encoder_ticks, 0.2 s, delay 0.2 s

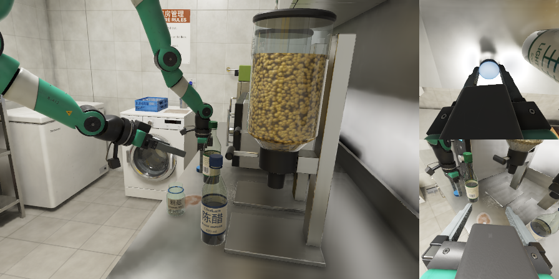R joints -49 -31 87 5 8 -5, 178 0 195, 60 67 -44, 75 -67 0, 80. L joints 32 12 33 0 -45 -22, 201 323 15, 0 0 -100, 17 -99 0, 46. Torso joints 593. Base. Camera 404 -693 431, -16 95 -27, 98 18 3
1491,1697,3037,2105,2138,1995,80,2408,2180,2428,2047,1535,1799,46,593,0,0,2048

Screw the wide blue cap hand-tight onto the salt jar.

1481,1697,3037,2166,2139,1939,80,2409,2104,2568,2048,1513,1798,36,593,0,0,2048
